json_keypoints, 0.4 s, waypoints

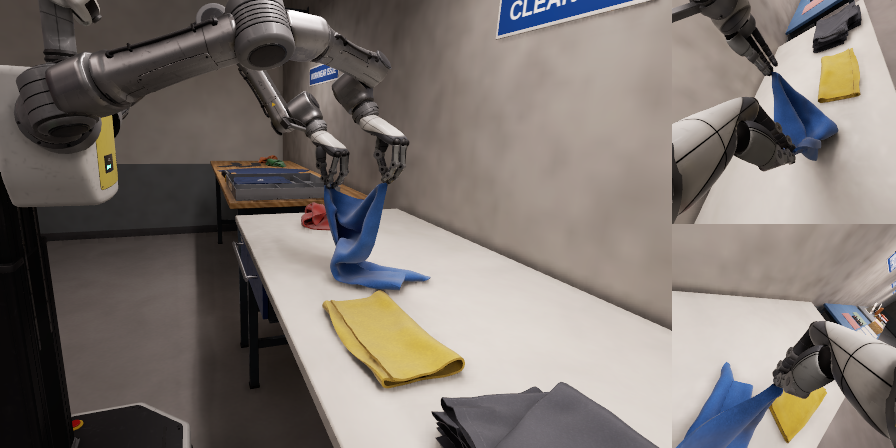R 763 -236 1101, 1 0 -100, 57 -82 0, 0, tips 17 41 134, 23 50 134, 7 53 136, -11 51 131. L 678 -46 1057, 1 -1 -100, -58 82 -1, 0, tips 17 -39 136, 25 -51 135, 5 -54 135, -11 -52 131. Base. Camera 310 -1114 1227, 33 91 -24, 94 -33 3
{"right": {"points": [762.1, -236.5, 1220.8, 757.2, -228.1, 1100.8, 768.7, -244.5, 1100.9], "thumb": [17.1, 41.5, 133.7], "index": [23.4, 49.6, 134.1], "middle": [7.0, 53.4, 135.9], "ring": [-11.2, 51.3, 131.5]}, "left": {"points": [676.8, -45.1, 1177.2, 672.3, -37.6, 1057.1, 683.8, -54.0, 1057.3], "thumb": [16.6, -39.4, 135.7], "index": [24.5, -51.1, 134.7], "middle": [5.3, -54.1, 134.6], "ring": [-11.0, -51.5, 131.3]}, "base": [0.0, 0.0, 0.000]}

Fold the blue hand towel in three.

{"right": {"points": [762.1, -235.4, 1223.2, 756.9, -227.2, 1103.1, 768.4, -243.6, 1103.2], "thumb": [20.1, 69.5, 121.7], "index": [19.6, 35.5, 127.4], "middle": [5.4, 43.7, 130.2], "ring": [-11.1, 51.8, 130.8]}, "left": {"points": [682.1, -30.8, 1183.8, 677.0, -22.7, 1063.8, 688.7, -39.4, 1063.9], "thumb": [21.3, -74.8, 119.9], "index": [20.3, -36.6, 128.0], "middle": [5.3, -46.5, 131.0], "ring": [-11.0, -52.5, 131.4]}}
